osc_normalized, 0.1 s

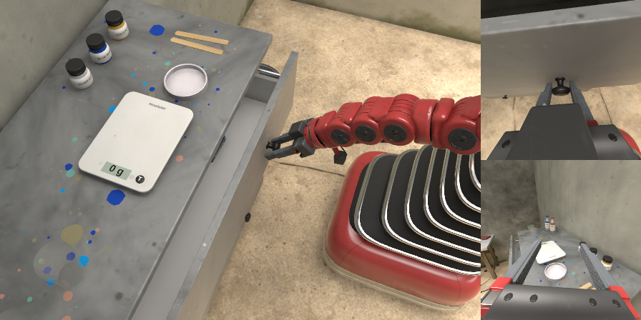R 626 67 425, 47 88 -7, 87 -48 -10, 80. L 448 210 67, 67 0 -75, 0 -100 0, 34. Camera 274 779 983, 22 -47 -85, -93 -37 -3

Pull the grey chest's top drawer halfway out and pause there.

[-0.005, 0.002, 0.001, 0.000, 0.000, 0.000, -1.00, -0.103, -0.004, -0.004, 0.000, 0.000, 0.000, 1.00]
